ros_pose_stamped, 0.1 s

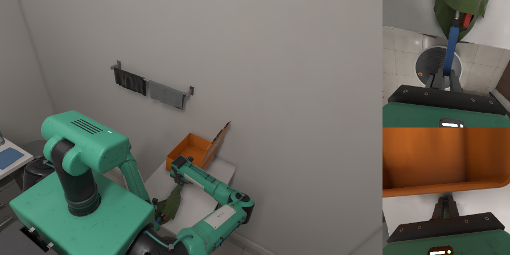R 606 -7 16, 24 1 -97, 7 -100 0, 13. L 262 -33 24, 6 0 -100, 1 -100 0, 17. Base. Camera -135 -372 1063, 72 34 -61, 49 -86 10
right_pose: {position: {x: 0.6061, y: -0.0067, z: 0.0165}, orientation: {x: -0.992, y: -0.034, z: -0.121, w: 0.003}}
right_gripper: {position: 0.0125}
left_pose: {position: {x: 0.2625, y: -0.0331, z: 0.0244}, orientation: {x: 1.000, y: 0.007, z: 0.029, w: 0.001}}
left_gripper: {position: 0.0171}
base: {forward: 0.0000, left: 0.0000, turn_left: 0.000}

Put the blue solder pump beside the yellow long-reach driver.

right_pose: {position: {x: 0.6057, y: -0.0065, z: 0.0166}, orientation: {x: -0.992, y: -0.034, z: -0.121, w: 0.003}}
right_gripper: {position: 0.0088}
left_pose: {position: {x: 0.2571, y: -0.0335, z: 0.0248}, orientation: {x: 1.000, y: 0.007, z: 0.029, w: 0.001}}
left_gripper: {position: 0.0114}
base: {forward: 0.0000, left: -0.0002, turn_left: 0.000}
